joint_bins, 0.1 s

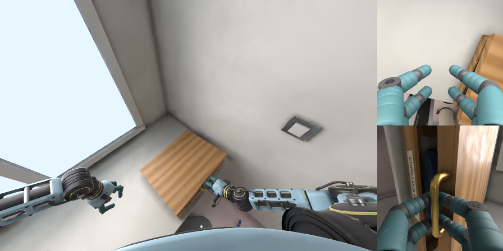R joints 14 57 -85 105 -40 -25 85, 316 -143 115, 54 44 -71, 55 46 70, 0, tips 19 -10 130, 19 -1 127, -19 -1 127, -19 -10 131. L joints 83 83 -126 133 -123 60 24, 279 297 242, 0 0 -100, 82 -58 0, 25, tips 19 21 131, 19 -20 131, -19 -20 131, -19 20 131. Torso joints 921. Base. Head -8 50. Camera 129 -9 856, 63 -9 -77, -14 -99 0

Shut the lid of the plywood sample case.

126 127 130 125 124 130 131 0 128 128 128 128 128 128 128 128 128 128 128 128 128 128 128 128 128 128 128 57 128 128 128 128 128 128 128 128 128 128 128 128 128 128 128 128 128 128
